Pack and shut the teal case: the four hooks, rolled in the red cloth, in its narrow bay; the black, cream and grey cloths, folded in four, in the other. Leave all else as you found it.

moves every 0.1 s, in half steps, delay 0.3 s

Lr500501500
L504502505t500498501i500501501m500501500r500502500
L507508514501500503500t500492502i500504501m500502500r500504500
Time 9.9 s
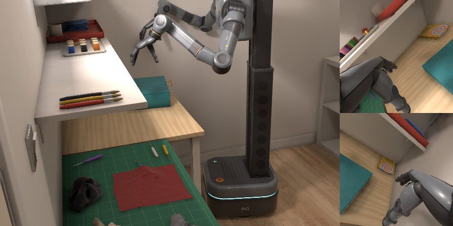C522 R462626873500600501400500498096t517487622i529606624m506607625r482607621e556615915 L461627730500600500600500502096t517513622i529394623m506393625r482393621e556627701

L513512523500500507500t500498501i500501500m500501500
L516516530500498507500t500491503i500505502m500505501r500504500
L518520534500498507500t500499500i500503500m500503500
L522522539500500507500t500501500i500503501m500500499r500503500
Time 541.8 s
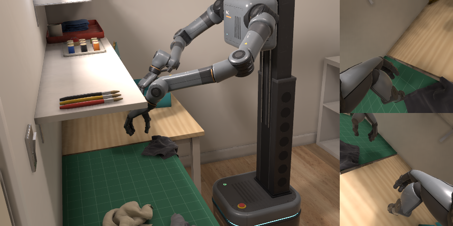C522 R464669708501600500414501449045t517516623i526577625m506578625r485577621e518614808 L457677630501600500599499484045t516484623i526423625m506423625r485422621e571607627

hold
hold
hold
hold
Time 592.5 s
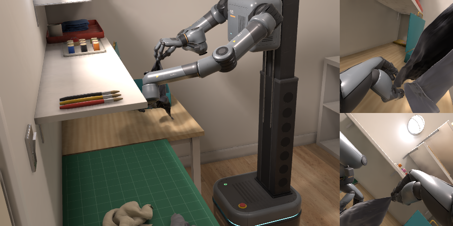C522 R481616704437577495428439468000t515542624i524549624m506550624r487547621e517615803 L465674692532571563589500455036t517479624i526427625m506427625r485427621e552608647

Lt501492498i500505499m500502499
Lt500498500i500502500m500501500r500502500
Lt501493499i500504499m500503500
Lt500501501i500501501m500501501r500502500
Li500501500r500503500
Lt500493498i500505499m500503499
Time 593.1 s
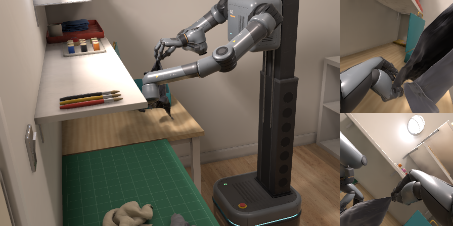C522 R481616705437577495428439468000t515542624i524549624m506550624r487547621e517615803 L465674692532571563589500455027t517473623i525432624m506429624r485430621e552608647

Lt499500500i500501500m500503500r500501500
L500498500t500499500m500501500r500503500
Lt500494499i500503499m500502499
Lt500502501i500501500m500501500
Lt501494498i500505499m500503499
Lt500503501i500499501m500501501
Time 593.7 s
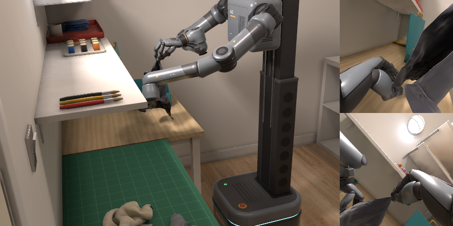C522 R481616704437577495428439468000t515542624i524549624m506550624r487547621e517615803 L465673692532571563589500455023t517472623i525433625m506432625r486434621e552608647

Lt500498500i500501500
Lt500493498i500503499m500501499r500502500
Lt500499501i500501500m500504500
Lt500496499i500503499m500503499
Lt500504502i500499501m500500501
Lt500499500m500501500
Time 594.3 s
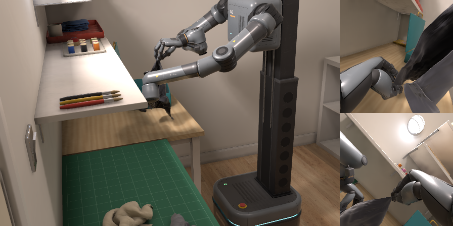C522 R481616704437577495428439468000t515542624i524549624m506550624r487547621e517615803 L465673692532571563589500455016t517467623i525437624m506434624r486435621e552608647

Lt501493498i500503499m500502499
Lt500499500i500502500m500504500r500503500
Lt500497499i500502499m500501500
Lt499504502i500499501m500500501r500501500
Lt500499500i500500501r500501500
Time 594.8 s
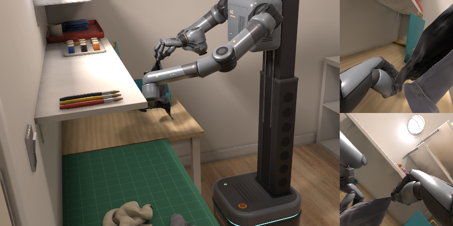C522 R481616704437577495428439468000t515542624i524549624m506550624r487547621e517615803 L465673692532571563589500455008t518463622i525440624m506438624r486437621e552608647

Lt501493498i500504499m500502499r500503500
Lt500499500i500503500m500504500
Lt500496499i500503499m500502499r500505500
Lt499504502i500499501m500500501r500501500
Lt500499500i500501500m500501500r500503500
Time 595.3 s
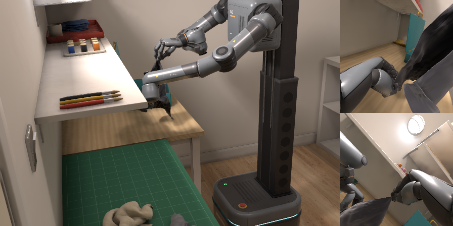C522 R481616704437577495428439468000t515542624i524549624m506550624r487547621e517615803 L465673692532571563589500455004t518461622i525442624m506440624r486441621e552608647

Lt501492497i500505498m500503499r500503500
Lt502482493i499511496m500507498r500504500
Lt502480491i499512495m500507497
hold
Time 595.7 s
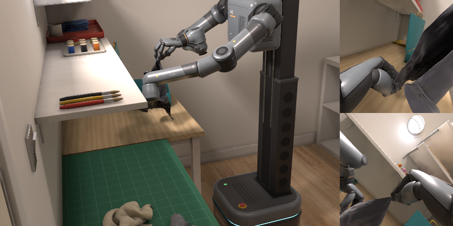C522 R481616704437577495428439468000t515542624i524549624m506550624r487547621e517615803 L465673692532571563589500455003t517462623i524443624m506441624r487444621e552608647

Lt503481491
hold
Li499513495
hold
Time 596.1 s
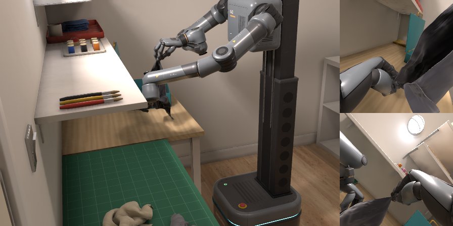C522 R481616704437577495428439468000t515542624i524549624m506550624r487547621e517615803 L465673692532571563589500455000t517457621i524444624m506446623r487447621e552608647

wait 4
R507500497500498500500 L501498496499500502500
R512500496501494498500 L503494492498500503500
R517500492501490496500 L505490489497502505500
R520502492502488494500 L506488484498504506500
R522504488503484492500 L505486482498504506500
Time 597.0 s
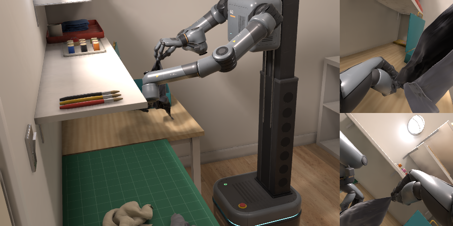C522 R481616704437577495428439468000t515542624i524549624m506550624r487547621e517615803 L465673692532571563589500455000t517457621i524444624m506446623r487447621e553608646

R523504487503482492500 L504484483496504507500e507486478
R526504486503482492500 L506482480494504508500
R532504485503480492500 L507480478494504508500
R533504483503480492500e496492509 L508482477496504509500
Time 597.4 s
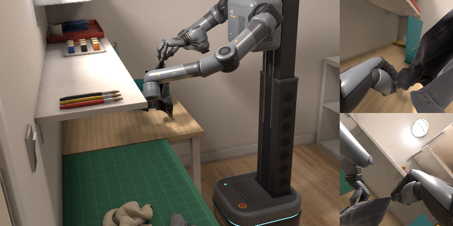C522 R486617702441580490429442460000t514542624i524549624m506550625r487547621e518615804 L466671688530574561588503453000t517457621i524444624m506446623r487447621e555607643

R533504483504478491500 L506480477496504509500
R531504482504478491500 L507478476493504510500
R531506482504478491500 L508478477493506510500
R534506482504478491500 L508478477493506510500
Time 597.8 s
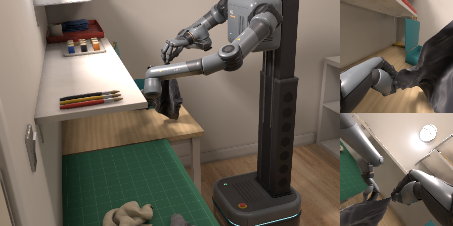C522 R492618699447583484432447448000t514543624i524548624m506550625r487547621e517614806 L467667683526578557586507450000t517457621i524444624m506446623r487447621e558605637

R534506482501478491500 L508478477493504510500
R531506482501480491500 L508480477496504509500
R529506481504480491500 L509480479496506509500
R531506480506480492500 L508478481493506510500
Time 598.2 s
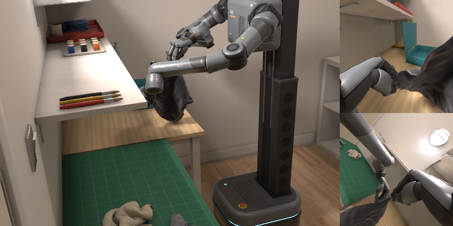C522 R500619694456587479439454436000t514543624i524548624m506551625r487547621e517613806 L468662678522583552584511446000t517457621i524444624m506446623r487447621e561602632

R529508481506480492500e490488493 L509478479493506510500
R531510480506480492500e489486491 L509476479495506511500
R532510478507480493500 L510474478495506511500
R534512475508478491500 L512472479492508512500
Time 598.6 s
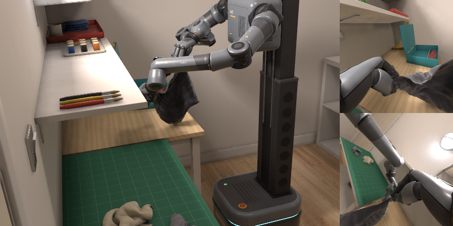C522 R507621690465590475447459426000t514543624i524548624m506551625r487547621e516613806 L470658673517587547581515443000t517457621i524444624m506446623r487447621e565600628

R535512473508478491500 L513472477492508512500e518478481
R535512473508478491500 L513470477494508513500
R534514475508478491500 L513470477493508514500
R536516476507478490500 L513472477491508513500
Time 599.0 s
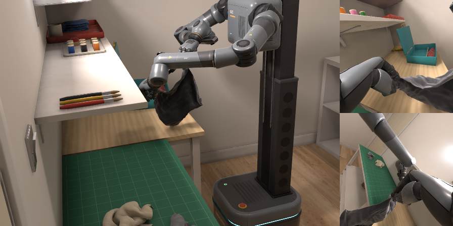C522 R515624685474594476458467416000t513543624i523547624m506551625r487547621e514611803 L472652668512590542576519438000t517457621i524444624m506446623r487447621e569597624

R534514475506478492500 L512472479492508512500
R532512473507478493500 L512472482494508513500
R531514475507480493500 L512472479494508513500
R530512477507482493500 L511474481493508510500
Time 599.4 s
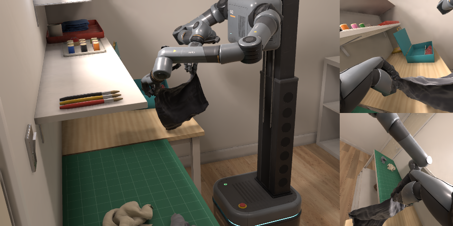C522 R523627679484596478471475408000t513543624i523547624m506551625r487547621e512609797 L474646663504593535570522432000t517457621i524444624m506446623r487447621e574593620

R526512479507484493500 L511476483493506510500
R525510481504484493500e493488478 L510478485495504511500
R521510483504486493500 L509482489496506509500
R519508486503488495500 L507484490496504507500
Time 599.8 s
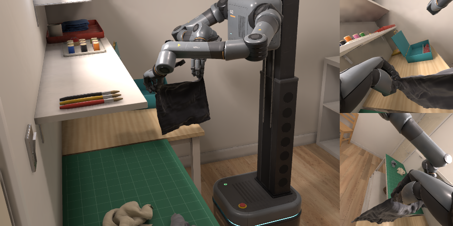C522 R530630674492598482484481403000t513543624i523547624m506551625r487547621e511607791 L477640658498595530564525427000t517457621i524444624m506446623r487447621e579590617

R514506490502492497500 L506488492497504505500
R508504496501496498500
hold
L499498502
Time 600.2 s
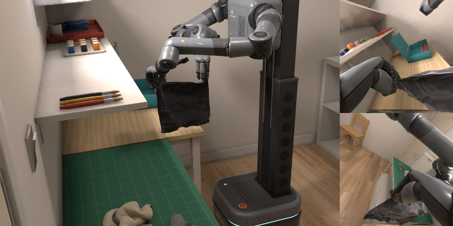C522 R535632670498599485494485401000t513543624i523547624m506551625r487547621e510605786 L479636655492596527559526424000t517457621i524444624m506446623r487447621e582588615

hold
hold
hold
hold
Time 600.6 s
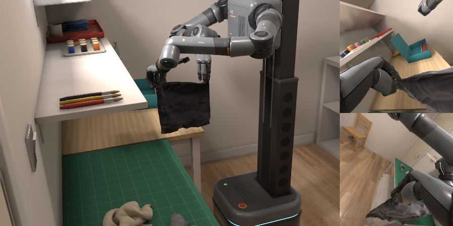C522 R536633669499599486495486401000t513543624i523547624m506551625r487547621e510605785 L479635655491596526558526423000t517457621i524444624m506446623r487447621e583588615

hold
hold
hold
hold
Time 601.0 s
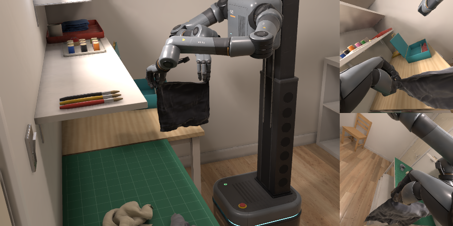C522 R536633669499599486495486401000t513543624i523547624m506551625r487547621e510605786 L479635655491596526558526423000t517457621i524444624m506446623r487447621e583588615

hold
hold
hold
hold
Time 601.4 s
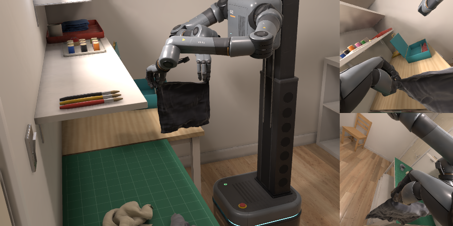C522 R536633669499599486495486401000t513543624i523547624m506551625r487547621e510605786 L479635655491596526558526423000t517457621i524444624m506446623r487447621e583588615

hold
hold
hold
hold
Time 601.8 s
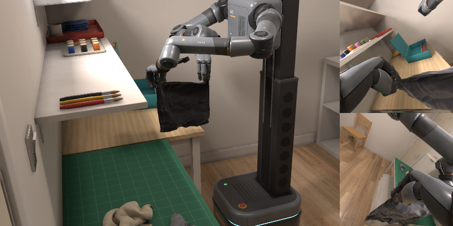C522 R536633669499599486495486401000t513543624i523547624m506551625r487547621e510605786 L479635655491596526558526423000t517457621i524444624m506446623r487447621e583588615

hold
hold
hold
R501506506 L499504504
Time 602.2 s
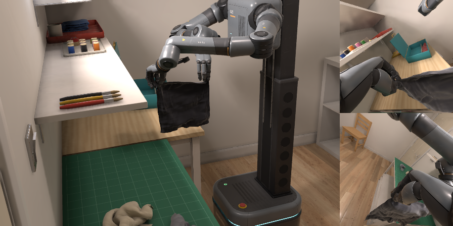C522 R536633669499599486495486401000t513543624i523547624m506551625r487547621e510605786 L479635655491596526558526423000t517457621i524444624m506446623r487447621e583588615

R499512512 L498510511498500499500
R499518519501500498500 L497514519496500499500
R499522523 L496516524
R498524528503500499500 L496518528497498498500e491500503
R499528531503502499500 L494522530496498499500e488498504
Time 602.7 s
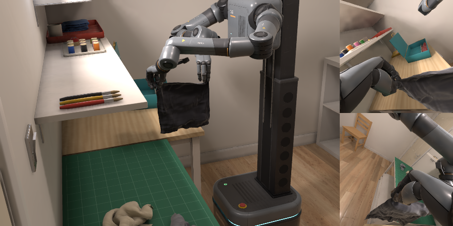C522 R536635671499599486495486401000t513543624i523547624m506551625r487547621e510606787 L479636656492596525558525423000t517457621i524444624m506446623r487447621e582588615

R500530532 L495524533496500499500
R499532533503502499500 L495526533496500499500
R498534535 L494524534496500499500
R498534535 L494526534496500499500
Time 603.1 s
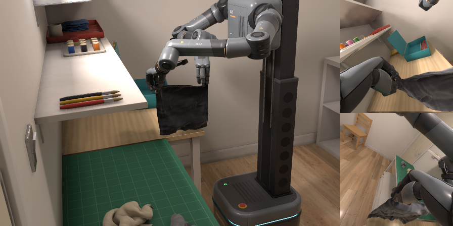C522 R535641677499599487494487401000t513543624i523547624m506551625r487547621e511608793 L478641662492597522559522422000t517457621i524444624m506446623r487447621e580589616

R497532534503502499500 L494526534496500499500m500504499
R497530534 L492524533496500499500
R498530532503502499500 L492524533496498499500r500501500
R498530532 L493526532496498499500
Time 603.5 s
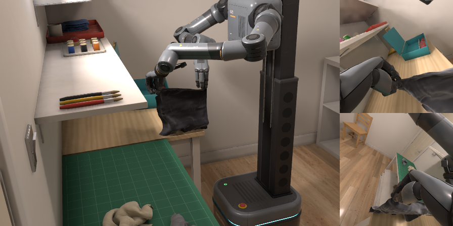C522 R534648684499599488493488401000t513543624i523547624m506551625r487547621e514611801 L477647670493598519559519422000t517457621i524444624m506446623r487447621e577591618

R497530534503502499500 L494528534496500499500
R494532534504502498500 L492528533496500499500
R494532534 L492528533
R494530534503502499500 L491530535497500501500
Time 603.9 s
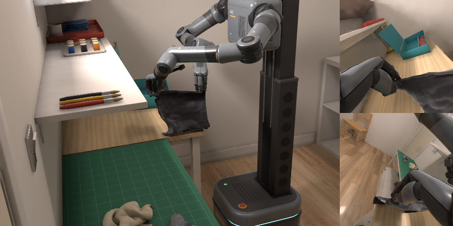C522 R533654691498599490491490401000t513543624i523547624m506551625r487547621e517612808 L475653677494599516560516421000t517457621i524444624m506447623r487448621e573593620

R494530534 L491530535496500499500
R494530534503502499500 L491528535496500499500e476506518
R493532536504504498500 L491530535496500499500
R492530538 L491530535
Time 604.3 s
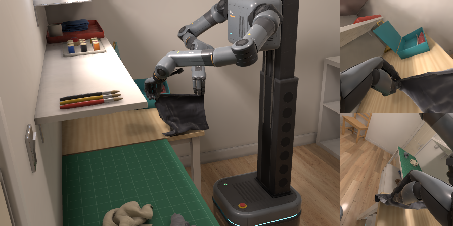C522 R531661699499600492489492401000t513543624i523547624m506551625r487547621e520613816 L473660685494599513559514421000t518457621i524444624m506447623r487448621e569597624

R493530536503502499500 L488528535497498501500
R493528536503502499500 L490526537494498501500
R492526538504504498500e509486526 L491524535
R492526538504504498500 L491524535497500501500
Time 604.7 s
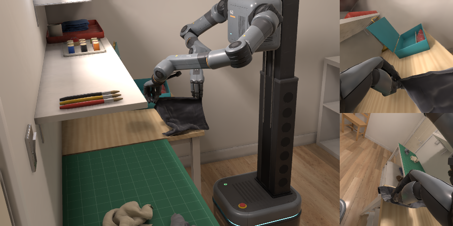C522 R529668707499600494487494401000t513543624i523547624m506551625r487547621e524612823 L471667692495599510560511421000t518457621i524444624m506447623r487448621e564599628

R492524538503504499500 L490524537497500498500
R493524539503502499500 L488524540
R491524542506502499500 L488524543498500499500
R490524544506504499500 L488524543496500499500
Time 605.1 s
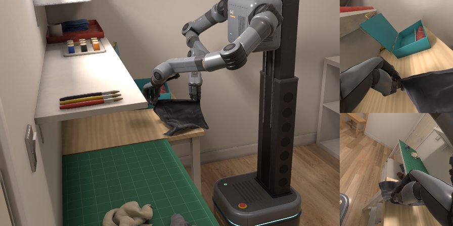C522 R527673715500600496485496401000t513543624i523547624m506551625r487547621e526610828 L469672700495600507560509421000t518457621i524444624m506447623r487448621e560603634

R489524545504506498500 L487522544496500499500
R489524548504506498500 L486522546497500498500
R489524548506504499500 L486524546
R489522545506504499500 L486524546498500499500
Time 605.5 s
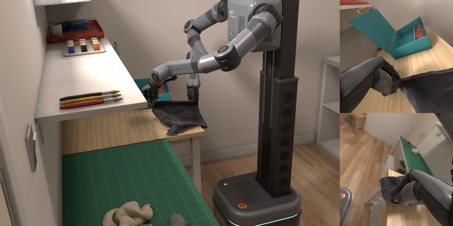C522 R524679724499600499482499402000t513543624i524547624m506551625r487547621e530607834 L466678710496600505560506420000t518457621i524444624m506447623r487448621e555606641

R489522545504504498500 L487522544498500499500
R489520545504504498500 L488518543497500498500
R491518542504504498500 L488518540e482500545
R493518539504504498500 L487518537497500501500e484500545
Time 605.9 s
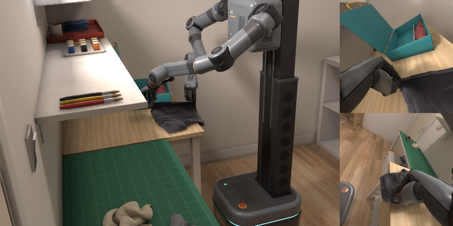C522 R521683734500600502479502402000t513543624i524547624m506551625r487547621e533604840 L464683720498600503560504420000t518457621i524444624m506447623r487448621e550609652

R493516536504504498500 L489514531e488502540
R493512532503504499500 L491510528498498499500
R496510524503504499500 L492510523
R497508519 L493508517
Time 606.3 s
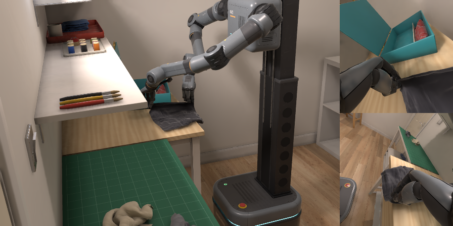C522 R519687743501600505477505403000t513543624i524547624m506551625r487547621e536600844 L461688729499600501560501420000t518457621i524444624m506447623r487448621e546610662

R497506512 L496504509
hold
hold
R503500499
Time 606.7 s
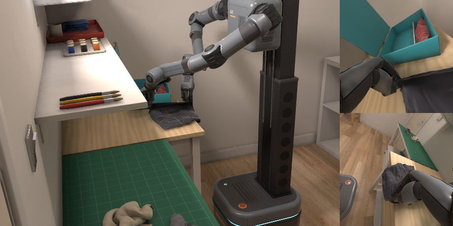C522 R517689748501600506475506403000t513543624i524547624m506551625r487547621e537598846 L460690734500600501560500420000t518457621i524444624m506447623r487448621e544610669

hold
R499494502502500501500 L497494501
R497488505502502501500 L495486504
R494482506501502503500 L493478507502500501500
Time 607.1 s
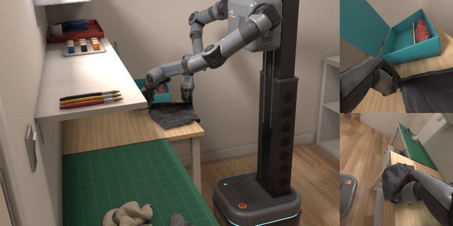C522 R517689748501600506475506403000t513543624i524547624m506551625r487547621e538597846 L460690734500600501560501420000t518457621i524444624m506447623r487448621e544610670

R493476507501502506500 L492474509503500502500
R490472508501502506500 L492472509503500502500
R490472508501504506500 L494468508503500502500
R491470506500504507500 L494468506503500502500
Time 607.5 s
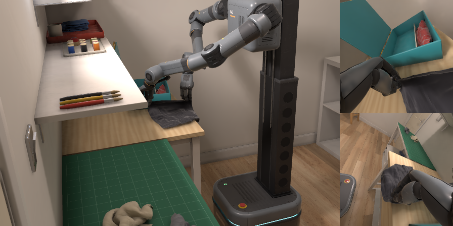C522 R516686749499600507474506404000t513543624i524547624m506551625r487547621e538596847 L459687736499600501560502420000t518457621i524444624m506447623r487448621e544610670

R493470503500502507500 L495468504503500502500
R494472501500502507500 L496468502505500503500
R496472499500504507500 L496468499505500503500
R498470499502504508500 L497466498503500502500
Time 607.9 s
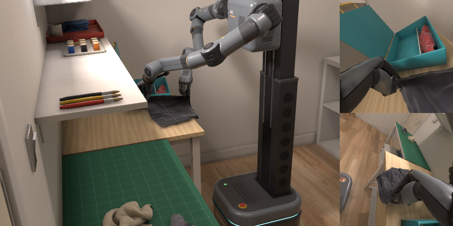C522 R514680751494600507472505404000t514543624i524548624m506551625r487547621e540592849 L457680738497600504560505420000t518457621i524444624m506447623r487448621e543608669

R499468497499502509500 L498462499503500502500
R497468498499502509500 L498462499505500503500
R499468497500504507500e501482503 L498462499505500503500e499484480
R499470497500504507500e494476501 L498466496503500502500
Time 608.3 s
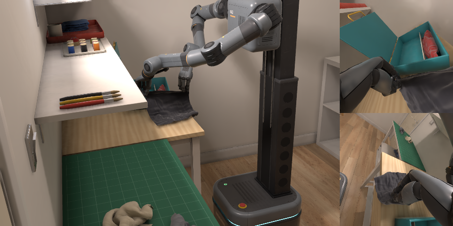C522 R513673751489599507469503405000t514543624i524548624m506551625r487547621e541589851 L456672738495600507560508421000t518457621i524444624m506447623r487448621e543606665

R497474498500502507500e484468494 L498470496503500502500
R497480493498500506500e468454486 L498476499503500502500
R498484496499502504500e460442481 L500480500
R496490502501502503500e471452486 L500488500502500501500
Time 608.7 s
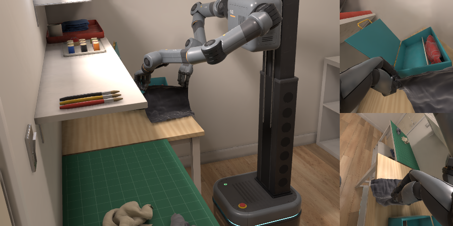C522 R513667750483598507467501406000t514543624i524548624m506551625r487547621e541585852 L456664737493599510560512421000t518457621i524444624m506447623r487448621e543603661

R498496503e488476492
hold
L502500501
hold
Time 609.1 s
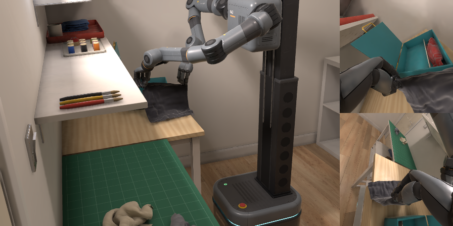C522 R512664750480598507467500406000t514543624i524548624m506551625r487547621e535574849 L455661737491599511560514421000t517457621i524444624m506447623r487448621e543602659

hold
hold
L501502498
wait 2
R503508499 L500508500498500499500
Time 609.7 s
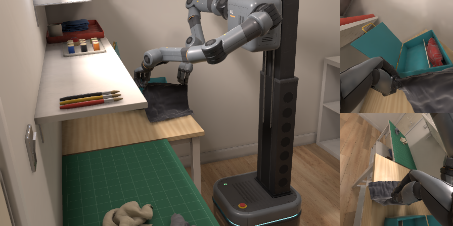C522 R512664750481598507467500406000t514543624i524548624m506551625r487547621e534574848 L455661738491599511560514421000t517457621i524444624m506447623r487448621e543602659

R503518499 L501518498
R504526501 L501526498497500498500
R504532501499498502500 L501532496497500498500
R506536502 L503536495497500498500
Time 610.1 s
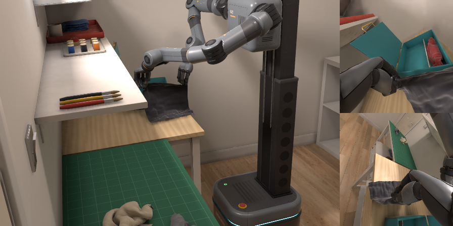C522 R513664750481598507467500406000t514543624i524548624m506551625r487547621e534574848 L456662737492599511560514421000t517457621i524444624m506447623r487448621e543603659

R507536500500498500500 L503538495495500497500
R507534500500496500500 L503536492495500497500
R507534500500496500500 L503534492495500497500
R506532494499496502500 L505532489
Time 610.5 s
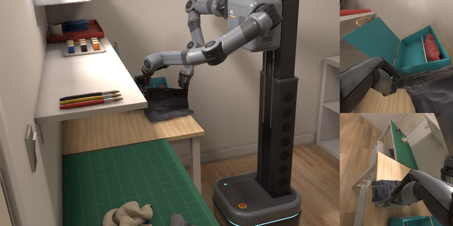C522 R513671750480598506467500405000t514543624i524548624m506551625r487547621e534579848 L456669737494599509560511421000t518457621i524444624m506447623r487448621e543605661

R507528490499496502500 L506530484497500498500
R508526484499496502500 L506530477497500498500
R509526479498494503500 L508528474497500498500
R508526474497494505500 L508526470495500497500
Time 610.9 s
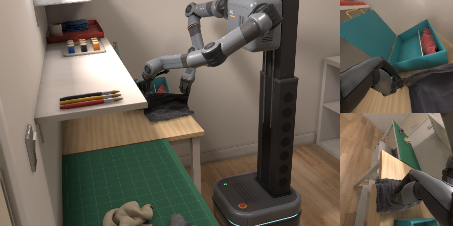C522 R515679749480598506470499405000t514543624i524548624m506551625r487547621e533585846 L457677735496600505560507421000t518457621i524444624m506447623r487448621e544607664

R510524471498494503500 L509526468
R509522472498494503500 L509526468497500498500
R508522474498494503500e492528483 L508524470495500497500
R509522472496494502500e492528480 L507522471495500497500
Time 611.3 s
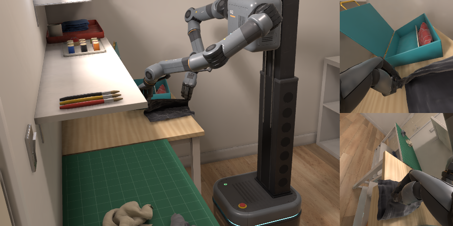C522 R516685745477597503474497403000t513543624i524548624m506551625r487547621e532592844 L459683729498600502560503420000t518457621i524444624m506447623r487448621e545609663

R508522474496494502500e495528482 L509522472497500498500
R509520475496494502500e498528484 L509524472495500497500
R509518472496494502500e499528483 L507522471496500495500
R509518472496494502500e501528484 L507520471498500496500
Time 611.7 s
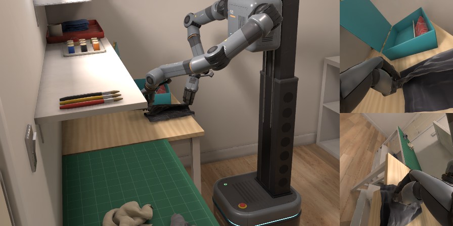C522 R518690739475597500478495402000t513543624i524547624m506551625r487547621e530599839 L461689722500600499560500420000t518457621i524444624m506447623r487448621e547610661

R508518477496496502500e501524484 L508518474497500498500
R508514481496496502500 L506514480497500498500
R504508486 L504508483497500498500
R502504494 L503504492
